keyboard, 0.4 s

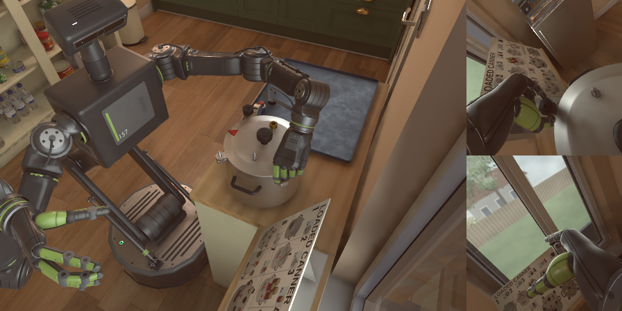R -239 487 245, 96 25 13, 19 -20 -96, 96, tips 15 -12 123, 21 106 124, 4 106 125, -13 107 122, -28 104 102. L 100 706 525, 1 100 1, 47 -1 88, 25, tips 15 -19 124, 15 -72 125, 6 -45 63, -10 -43 56, -22 -42 51. Base. Camera 898, -3 77 64, 100 4 0

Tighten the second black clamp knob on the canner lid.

R> w1 L> r1 w1 q42 index 0 -2 1 middle 0 2 8 ring 0 2 5 little 0 1 4
